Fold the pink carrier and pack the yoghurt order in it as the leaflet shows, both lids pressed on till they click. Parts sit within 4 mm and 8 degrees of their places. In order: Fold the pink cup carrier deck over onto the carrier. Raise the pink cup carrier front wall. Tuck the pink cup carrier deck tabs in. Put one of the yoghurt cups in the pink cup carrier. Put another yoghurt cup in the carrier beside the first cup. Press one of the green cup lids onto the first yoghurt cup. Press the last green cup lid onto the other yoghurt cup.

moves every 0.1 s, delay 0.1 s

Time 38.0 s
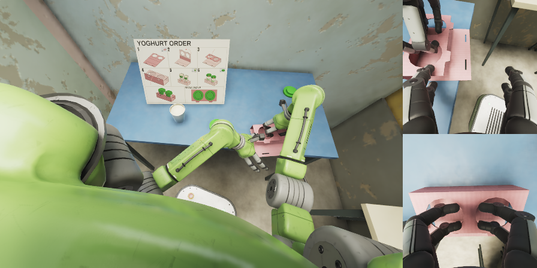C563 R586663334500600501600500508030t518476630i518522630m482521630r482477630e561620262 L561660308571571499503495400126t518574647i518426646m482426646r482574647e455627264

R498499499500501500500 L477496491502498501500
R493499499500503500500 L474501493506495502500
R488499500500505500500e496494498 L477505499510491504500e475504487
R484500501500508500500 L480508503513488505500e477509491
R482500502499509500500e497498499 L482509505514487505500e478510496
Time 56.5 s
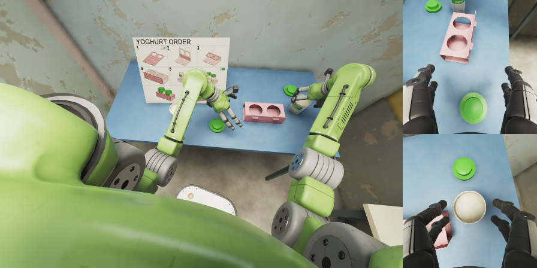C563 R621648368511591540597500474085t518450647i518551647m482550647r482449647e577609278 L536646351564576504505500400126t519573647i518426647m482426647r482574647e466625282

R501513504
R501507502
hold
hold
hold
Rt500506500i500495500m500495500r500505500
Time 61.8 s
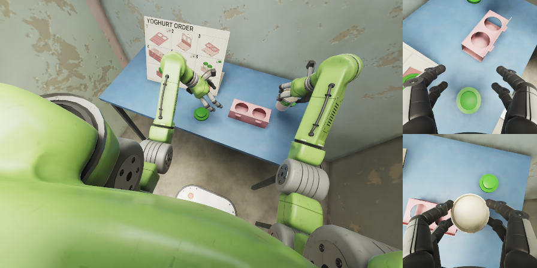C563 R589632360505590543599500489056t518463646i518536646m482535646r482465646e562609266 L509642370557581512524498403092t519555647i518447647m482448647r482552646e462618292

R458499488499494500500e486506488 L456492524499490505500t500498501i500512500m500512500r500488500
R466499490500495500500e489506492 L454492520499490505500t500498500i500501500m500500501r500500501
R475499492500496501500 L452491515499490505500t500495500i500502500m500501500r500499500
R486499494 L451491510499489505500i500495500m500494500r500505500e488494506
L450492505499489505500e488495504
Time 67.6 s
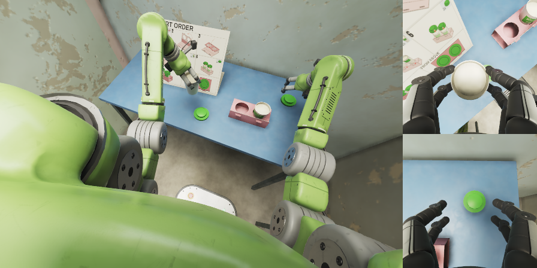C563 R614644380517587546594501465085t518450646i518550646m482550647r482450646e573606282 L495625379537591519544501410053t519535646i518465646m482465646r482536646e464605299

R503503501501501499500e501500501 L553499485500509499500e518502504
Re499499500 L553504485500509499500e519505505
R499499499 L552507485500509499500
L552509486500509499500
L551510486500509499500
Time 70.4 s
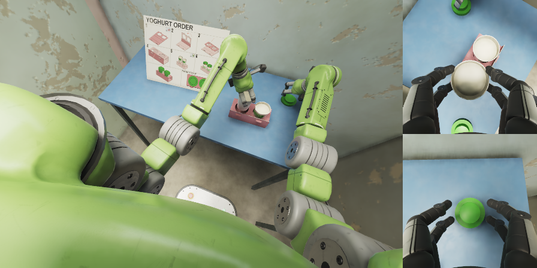C563 R618659386518587546593500464066t518457646i518539646m482540646r482461646e575605286 L550639366541591506515500401053t519535646i518465646m482465646r482536646e483610302

R502511505t500507500i500494500m500494500r500506500 L499519499
R501506503t500503500i500503501m500503501r500497501 L499518499
Rm500502500 L499516499
Rr500497500 L499512499
Ri500502500m500502500 L499507499
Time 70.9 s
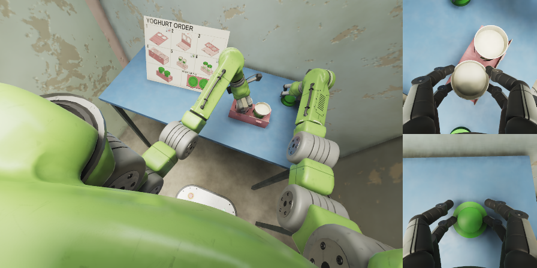C563 R619663389518587547593500464059t518462647i518537647m482537647r482463647e576605288 L550649366541591506515500401053t519535646i518465646m482465646r482536646e482614300

Rr500499500 L499503499
hold
L499499499
hold
Rt500503500i500497500m500497500r500503500 Lt500492499i500512498m500513498r500486498
Rt500508500i500491500m500492500r500509500 L499497499t500497500i500504500m500504500r500495500
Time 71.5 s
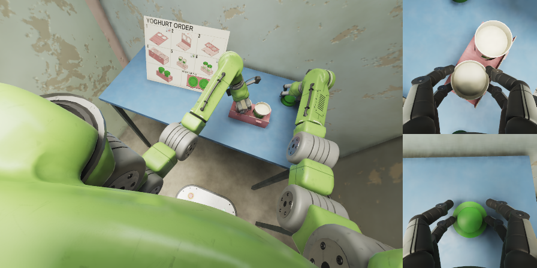C563 R619663389518586547593500464059t518463647i518538647m482537647r482463647e576605288 L550651366541591506515500401053t519535646i518465646m482465646r482536646e482614300

Rt500512500i500488500m500488500r500512500 L499496499t500501500i500499500m500499500r500501500
Rt500503499i500496499m500496499r500504499 L499496499t500501500i500499500m500499500r500501500
Rt500504499i500493498m500491498r500508498 L499497499t500502500i500499500m500499500r500501500
Rt500506498i500489496m500485496r500515496 L500497499t500502500i500498500m500498500r500502500
Rt500509498i500487497m500483496r500517496 L500497499t500505500i500494500m500495500r500505500
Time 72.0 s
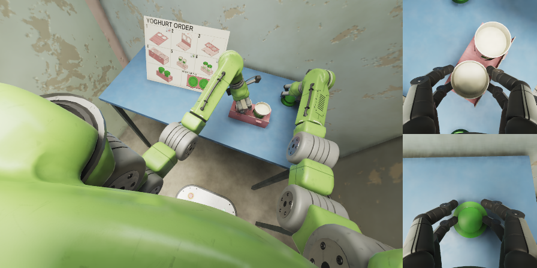C563 R619663389518587547593500464035t518474646i518525645m482532646r482468646e576605288 L550649366541591506515500401060t519538647i518462647m482462647r482539647e482614300

L499496499t500510500i500488500m500489500r500511500
R499497499i500496499 Lt500511500i500488500m500489500r500511500
R499489499 L499497499
R498478498 L499495499i500497500
R494468495500499500500 L497487499
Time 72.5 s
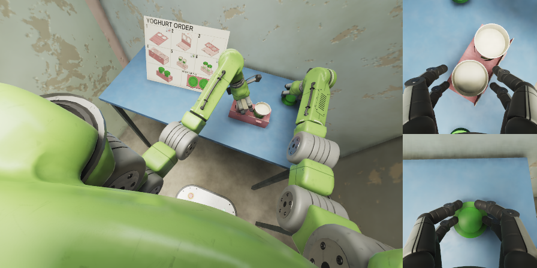C563 R619659388518586547593500464020t518480644i518516643m482531646r482469646e576604288 L550648366541591506515500401084t519550647i518450647m482450647r482550647e482613300

R488462490500498500500 L493479498
R477461482500495500500 L484473498500501499500
R468463475500493500500 L474473497
R463466472499492500500 L461485498500503498500
R462467471499492500500 L450500498500505498500
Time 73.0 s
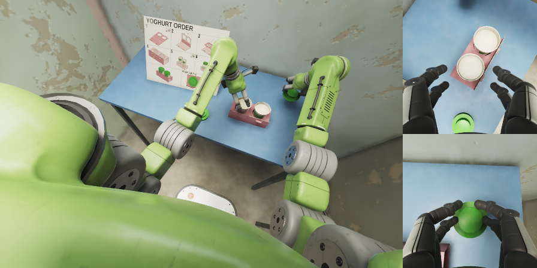C563 R607640379514586549596500472020t518480644i518516643m482531646r482469646e570605279 L539637365543590506513500401084t519550647i518450647m482450647r482551647e477610299

R460471470499492501500 L444509499500506498500
R458475469499492501500 L443511499500505498500
R457481467499491500500 L443511498500505498500e477508489
R456487466499490500500e483507472 L444510498500505498500e480507491
R458492468499491501500 L448509498500505498500e483505495
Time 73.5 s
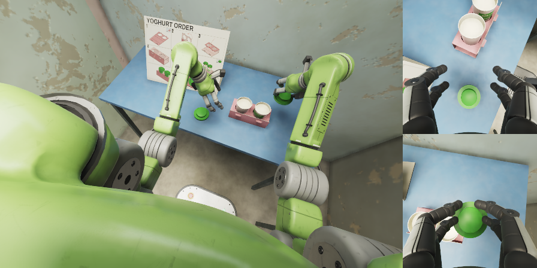C563 R585628363507586550599499487020t518480644i518516643m482531646r482469646e561607264 L511642365548588502504500400084t519550647i518450647m482450647r482551647e465614293

R463495472499492501500 L454508499500505498500
R469497477499493501500 L464507499500504499500
R476498482499495501500 L473505499
R487499489 L485503499500501500500
hold
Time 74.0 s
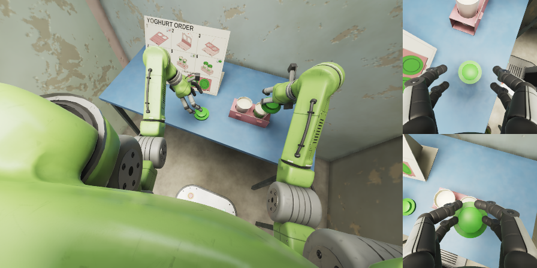C563 R571626353502586550600500497020t518480644i518516643m482531646r482469646e556608254 L494645364550586499498501400084t519550647i518450647m482450647r482551647e460614291

R500500499500499500500
hold
L500499499
hold
hold
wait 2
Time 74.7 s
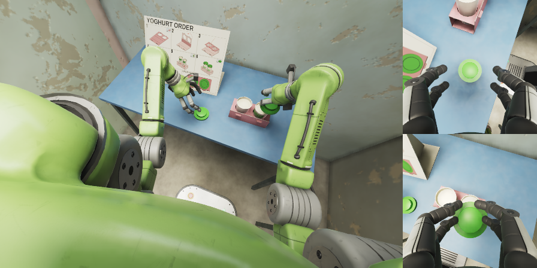C563 R571626352501586550600500498020t518480644i518516643m482531646r482469646e556608254 L493645364550587499498500400084t519550647i518450647m482450647r482551647e460614291

hold
hold
L501499499
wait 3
R500509507e502508508 L507510498t500493500i500505500m500505500r500495500e500499501
R501518515 L513521498t500488500i500510500m500511500r500490500
R502522519 L516526498i500511500m500511500r500489500
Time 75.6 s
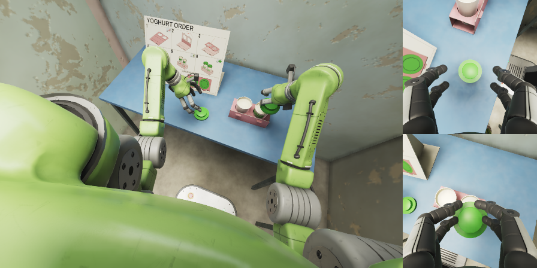C563 R571628355501586550600500498020t518480644i518516643m482531646r482469646e557610257 L495647364550587499498500400078t519546647i518452647m482452647r482548647e460614291

R502521518 L515524499t500501500i500502500m500502500r500498500
R501518512 L513521499t500495499i500510499m500510499r500490499
R500515505 L511518498t500498500i500503500m500502500r500497500
R500511500 L510515498t500495499i500506499m500506499r500494499
R500509499 L508512498t499500500i500499500m500498500r500501500
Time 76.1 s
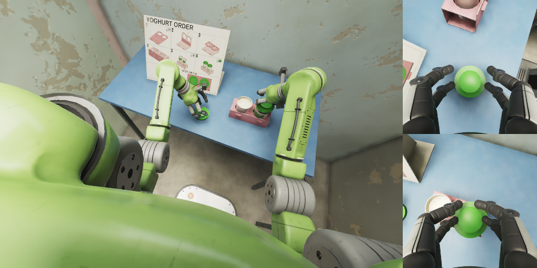C563 R572638361501587550600500498020t518480644i518516643m482531646r482469646e557613260 L502659364550587499498500400058t519538646i518463647m482463647r482537647e462619289

R500508499 L504507499t500501500
R500508499
R500507500 Lm500499500
R500507500 L500499499
R500508500
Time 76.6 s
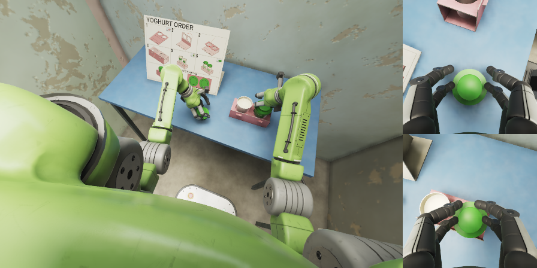C563 R572642362501586551600500498020t518480644i518516643m482531646r482469646e557614259 L504662364550587499498500400059t519538646i518463646m482462646r482538647e462620289

R500510500
R500511501
R501512501
hold
Le501507503
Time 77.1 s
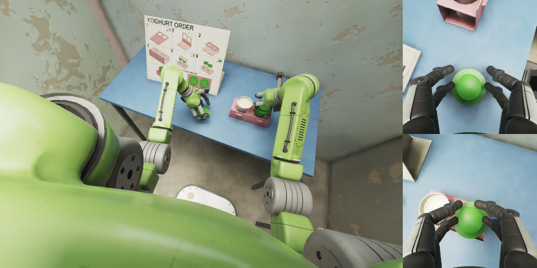C563 R572642363501586551600500497020t518480644i518516643m482531646r482469646e557614260 L504662365550587499498501400059t519538646i518463646m482462646r482538647e462621290

R500507500 Le501507503
R500503499
R500500498
R500498498
hold
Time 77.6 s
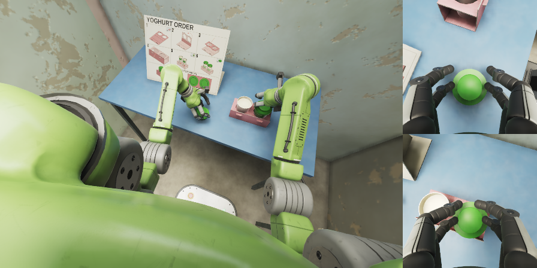C563 R572642362501587550600500498020t518480644i518516643m482531646r482469646e557614259 L504662364550587499498500400059t519538646i518463646m482462646r482538647e462622290

R500498498
hold
hold
hold
hold
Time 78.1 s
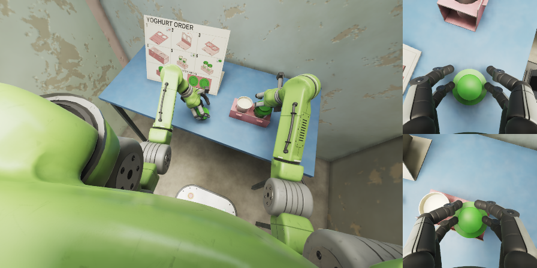C563 R572642361501586550600500498020t518480644i518516643m482531646r482469646e556614259 L504662364550587499498500400059t519538646i518463646m482462646r482538647e462622289

R500497499t500498500i500502501m500486497r500514497 Lt500495500i500506500m500506500r500494500
Rt500491502i500511503m500495499r500505499 Lt500489500i500511500m500511500r500489500
R499496499t500483502i500520503m500505500r500495500 Lt500488500i500512500m500512500r500488500
R499495499t500483502i500521503m500508501r500491501 Lt500498499i500504499m500504499r500496499
R500494499m500509500r500491500 Lt500498499i500506498m500508498r500492498
R500494498m500505500r500495500 Lt500495498i500510497m500515496r500485496
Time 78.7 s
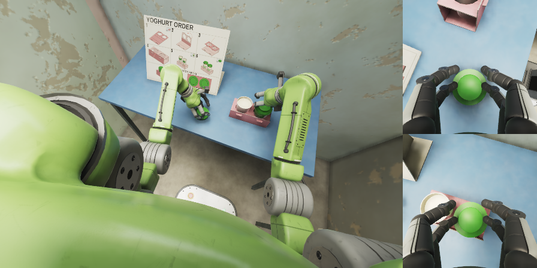C563 R572640362501586550600500498057t518462646i518535647m482537647r482463647e557613259 L504661364550587499498500400039t519529646i518473646m482468647r482532647e462622289

R500488496 Lt500492498i500511497m500517496r500483496
R500480494 L500498499t500495499m500516496r500484496
R500471491e501491502 L500490499
R500464487e502491503 L501481499e501494504
R500456483e502493506 L505472499500499500500e502490505
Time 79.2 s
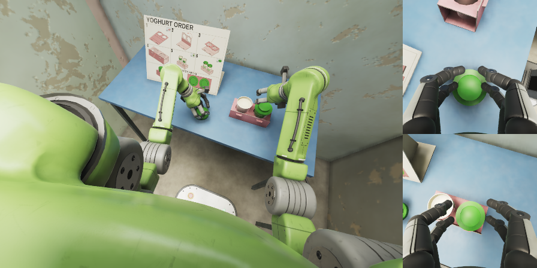C563 R572631359501586551600500498064t518460647i518539647m482540646r482460646e557610259 L504659364550587499498500400021t519522644i518484643m482469646r482531646e462621290

R502455479e504494508 L511467499500497500500e504488505
R516464476500495500500e510494504 L524466499500494500500e507489505
R530479474499491500500e516496499 L536470498500492500500
R538490475499489500500e519498498 L544471498500490500500
R538497479499489500500e518499498 L545472498500489500500
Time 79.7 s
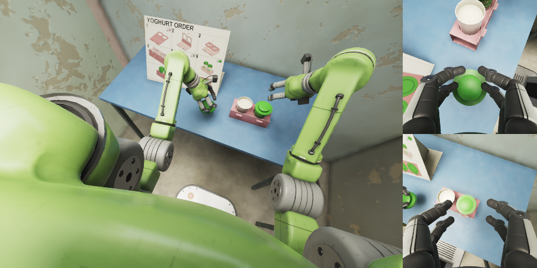C563 R580614348497586551600500506064t518460647i518540647m482540646r482460646e563609260 L516644364550587504507500400021t519522644i518484643m482469646r482531646e467616292

R531500483500491500500 L544472498500489500500
R523500487500493500500 L543473498500489499500
R512500492 L539475498500490499500
L533479499500492499500
L526482499501494499500
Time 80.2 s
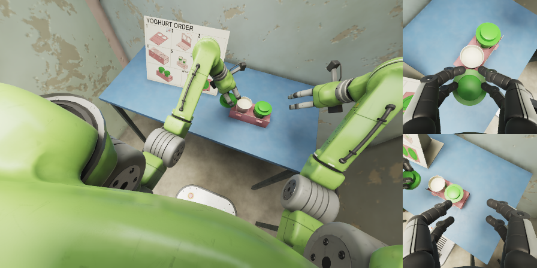C563 R592614341491586550598500518064t518460647i518540647m482540646r482460646e567608258 L538630364548587513526500403021t519522644i518484643m482469646r482531646e475610295

L520486499501495500500
R499499499 L511492499500497500500
hold
hold
hold
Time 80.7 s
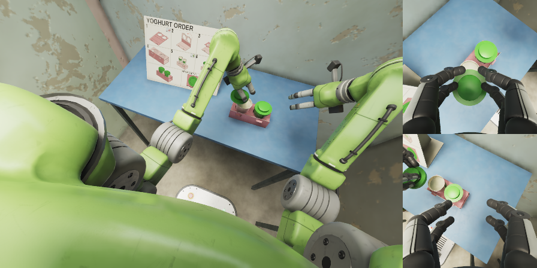C563 R592614341491586550598500518064t518460647i518540647m482540646r482460646e567608258 L545626364547587516532500405021t519522644i518484643m482469646r482531646e478607297

hold
hold
hold
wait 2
L507508502
L516517505
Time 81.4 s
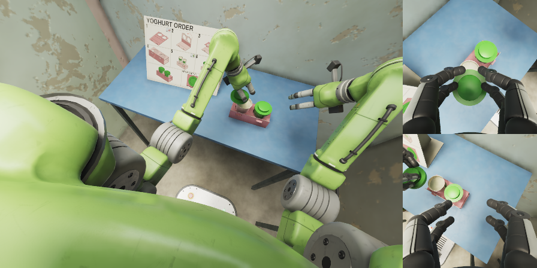C563 R592614341491586550598500518064t518460647i518540647m482540646r482460646e567608258 L546627364547587516532500405021t519522644i518484643m482469646r482531646e479608297

L521521507
L520521507
L515519504
L508515501
L502511500
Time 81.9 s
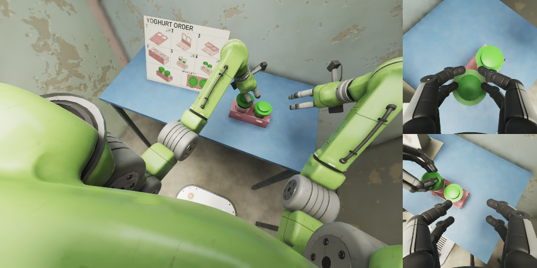C563 R592614341491586550598500518064t518460647i518540647m482540646r482460646e567608258 L555637367547587515532500405021t519522644i518484643m482469646r482531646e482611299

L499510499
L499508500
L499507500
L500507500
L501508499
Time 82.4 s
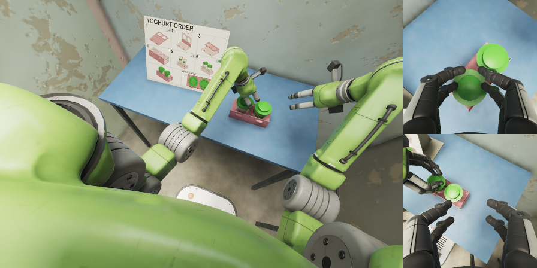C563 R592614341491586550598500518064t518460647i518540647m482540646r482460646e567608258 L555642367547587516532500405021t519522644i518484643m482469646r482531646e482613298

L501508499
L501510500
L501511500
L501511500
hold
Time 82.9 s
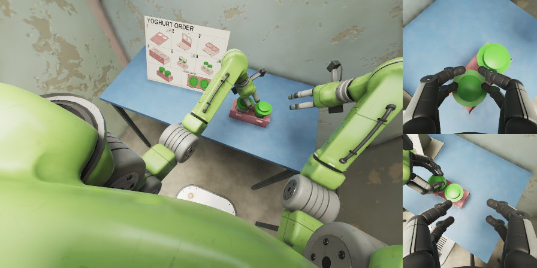C563 R592614342491586550598500518064t518460647i518540647m482540646r482460646e567608259 L556643368548586517532501405021t519522644i518484643m482470645r482531645e483613300

hold
L499507499
L499503498
L498500498
L498498498
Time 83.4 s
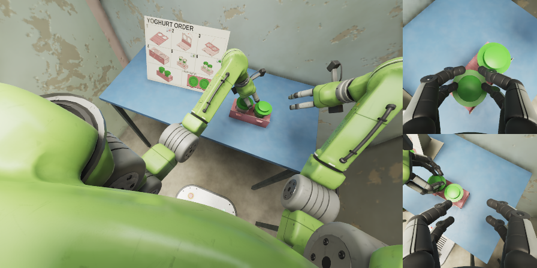C563 R592614341491586550598500518064t518460647i518540647m482540646r482460646e567608259 L556643368547587516532500405021t519522644i518484643m482469645r482531645e483613299

hold
L499498498
hold
hold
hold
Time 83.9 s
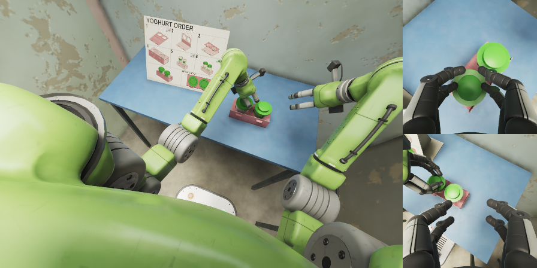C563 R592614341491586550598500518064t518460647i518540647m482540646r482460646e567608258 L555642367547587516532500405021t519522644i518484643m482469646r482531646e482613298

hold
Lt500502500i500498500m500514497r500487497
L500497499t500508502i500489503m500505500r500496500
L500496499t500515503i500480504m500495501r500506501
L499495499t500516502i500479503m500491501r500509501
L499495499m500491500r500510500e501501501
L498494499m500494500r500505500e502500502
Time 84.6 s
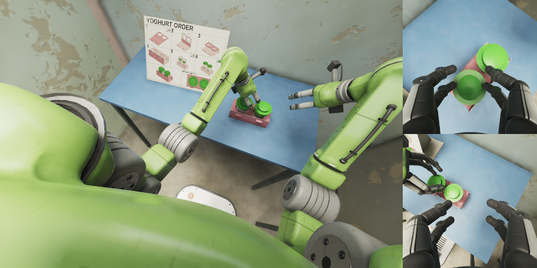C563 R592614341491586550598500518064t518460647i518540647m482540646r482460646e567608258 L555641367547587516532500405060t519539647i518463647m482462647r482538647e482612299

L497487499m500498500e501497502
L494479499
L491471497
L489464495
L487460494
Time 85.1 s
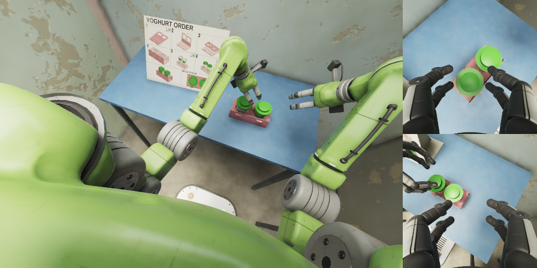C563 R592614341491586550598500518064t518460647i518540647m482540646r482460646e567608258 L552629366547587516532500405063t519540647i518461646m482460647r482540647e482608299

L485461494
L486467495
L489474496
L493485497
L497494499
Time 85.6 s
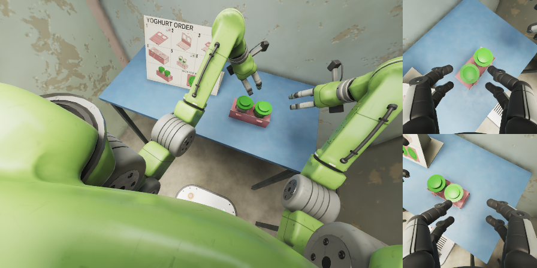C563 R592614341491586550598500518064t518460647i518540647m482540646r482460646e567608258 L546613364547587516532500405063t519540647i518461646m482460647r482540647e480600299

hold
hold
hold
hold
hold
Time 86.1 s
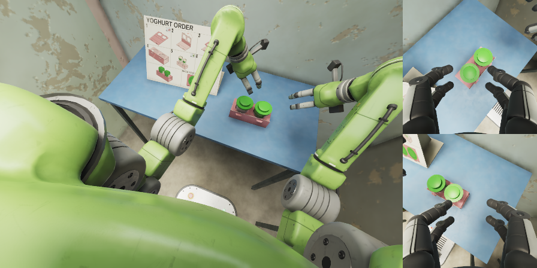C563 R592614341491586550598500518064t518460647i518540647m482540646r482460646e567608258 L546613364547587516532500405063t519540647i518461646m482460647r482540647e480600300

hold
hold
hold
hold
hold
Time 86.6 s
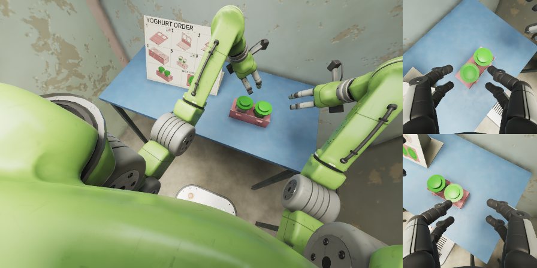C563 R592614341491586550598500518064t518460647i518540647m482540646r482460646e567608258 L546613364547587516532500405063t519540647i518461646m482460647r482540647e480600300

done
